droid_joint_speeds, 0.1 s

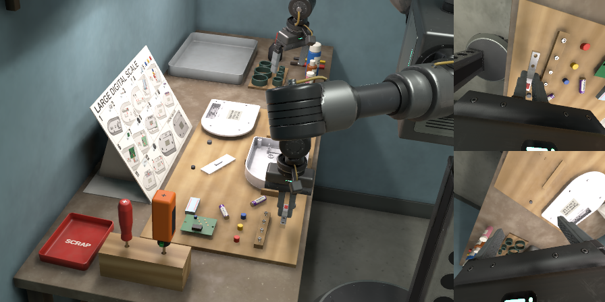R joints 119 38 -122 128 -70 3 -145, 449 -290 200, 11 -9 -99, 64 77 0, 110. L joints 97 43 -123 133 -65 -15 86, 368 292 68, 0 0 -100, 100 1 0, 12. Torso joints 788. Base. Camera 311 1420 936, 16 -83 -53, -98 -21 5

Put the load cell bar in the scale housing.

[0.01, -0.01, 0.01, 0.04, -0.01, 0.00, 0.04, 0.00, 0.05, -0.70, 0.28, -0.10, -0.10, 0.26, 0.65, 1.00, -0.001, 0.000, 0.000, 0.00]
